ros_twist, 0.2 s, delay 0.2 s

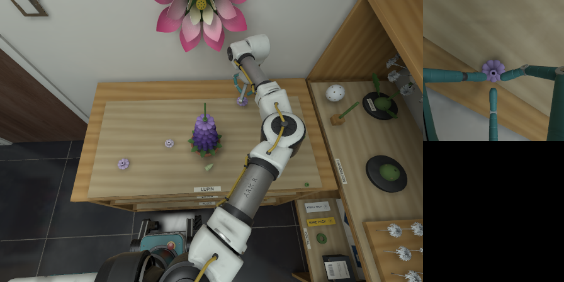R 736 -446 800, 0 0 -100, -10 100 0, 27, tips 0 -20 168, 17 10 167, -17 10 167. Base. Camera 168 -247 1587, 40 -4 -91, -5 -100 2

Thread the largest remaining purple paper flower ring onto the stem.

twist: {linear: {x: 0.001, y: 0.003, z: -0.072}, angular: {x: 0.00, y: 0.00, z: 0.00}}
gripper: {position: 0.027}
thumb: {thumb_x: 0.000, thumb_y: 0.000, thumb_z: 0.000}
index: {index_x: 0.000, index_y: 0.000, index_z: 0.000}
middle: {middle_x: 0.000, middle_y: 0.000, middle_z: 0.000}
cmd_vel: {linear: {x: 0.000, y: 0.000}, angular: {z: 0.00}}
